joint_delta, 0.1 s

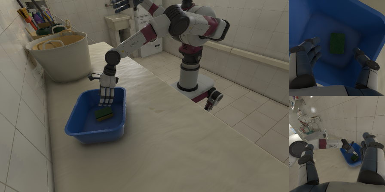R joints 164 50 64 132 37 23 15, 536 -22 520, 67 74 -7, 73 -67 -16, 126, tips 0 -75 145, 23 74 147, 0 74 147, -23 74 147. L joints 127 3 27 54 -41 -38 114, 834 138 129, 46 -4 -89, -10 -100 0, 86, tips 0 53 145, 23 -51 147, 0 -51 147, -23 -51 147. Torso joints 134. Camera 915 769 591, -37 -69 -62, -85 52 -8

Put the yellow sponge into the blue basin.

R501499500500501501500500 L588515484603504515527501t500500500i500500500m500500500r500500500
